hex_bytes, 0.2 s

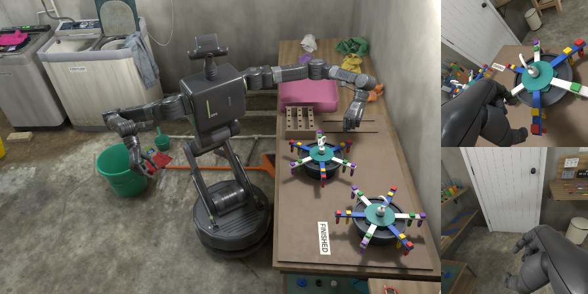R -416 1082 1101, 63 76 -18, -27 -1 -96, 23, tips 14 20 124, 15 74 125, 7 43 74, -10 41 66, -21 40 60. L 471 1138 1342, 1 100 0, 61 0 79, 29, tips 15 -17 125, 15 -77 125, 6 -44 74, -10 -41 66, -21 -39 60. Base. Camera 1352, -8 66 75, 99 12 0

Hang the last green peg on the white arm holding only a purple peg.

800800800800800800C0D8008008008008008008008008008008008008008008008D7A23736800800800B35800800800800800800800800800800800800800800800800800800
